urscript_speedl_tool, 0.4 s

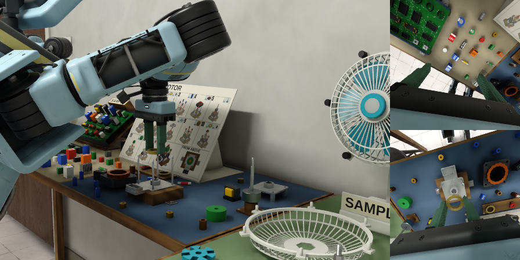R -99 240 1135, 1 100 0, -66 0 75, 39. L -437 200 1469, 0 100 0, 88 0 -48, 110. Base. Camera 371, 0 17 99, 100 -1 0

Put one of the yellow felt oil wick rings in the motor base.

speedl(in_tool([0.006, -0.008, 0.117, 0.00, 0.00, -0.02]), a=5) # right
rq_move(166) # right
speedl(in_tool([0.000, 0.000, 0.000, 0.00, 0.00, 0.00]), a=5) # left
rq_move(0) # left
set_base([0.000, 0.000, 0.000])
